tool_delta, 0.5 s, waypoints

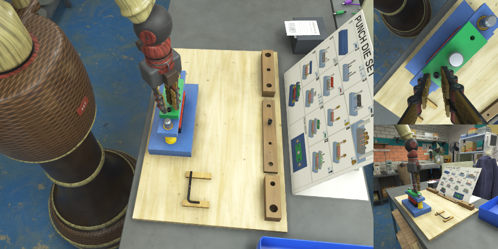R -93 737 549, 1 100 0, 77 -1 63, 20. Base. Camera 1774, -5 84 54, 100 5 0

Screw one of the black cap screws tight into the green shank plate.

R499501509500501365500 B500500500
